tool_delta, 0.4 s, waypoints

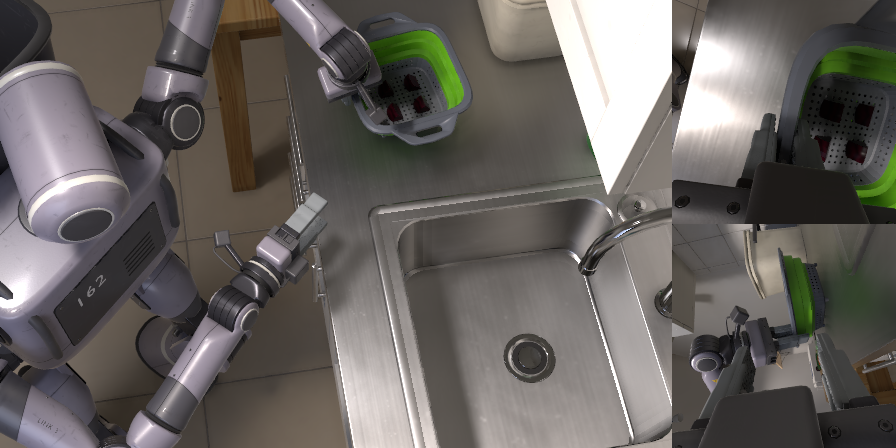R -9 1477 767, 60 1 80, 0 100 -1, 60. L 52 1502 1014, 9 95 30, 93 -18 31, 17. Camera 2480, 1 89 45, 100 -1 0

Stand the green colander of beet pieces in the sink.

R499495500501499500500 L494447489486491554483
